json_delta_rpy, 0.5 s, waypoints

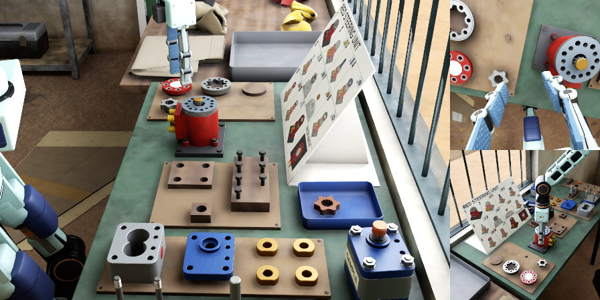R 457 147 967, 0 0 -100, 22 -98 0, 60. Base. Camera 314 -1095 1527, 16 83 -53, 98 -21 -2

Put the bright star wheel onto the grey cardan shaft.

{"arm": {"position": {"x": -23.6, "y": 65.9, "z": -74.3}, "rotation": {"roll": 0.3, "pitch": 0.1, "yaw": 3.5}}, "base": {"forward": -0.1, "left": 0.1, "turn_left": 0.0}}
